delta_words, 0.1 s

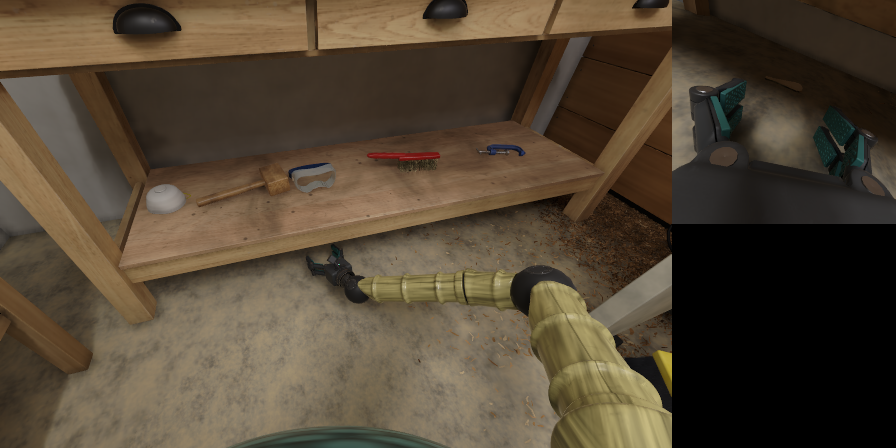R -54 834 743, -53 24 81, 84 0 55, 96. Base. Head -2 42. Camera 868, 0 67 74, 100 0 0

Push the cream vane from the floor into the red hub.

R left 8 up 1 away 13 B500500500
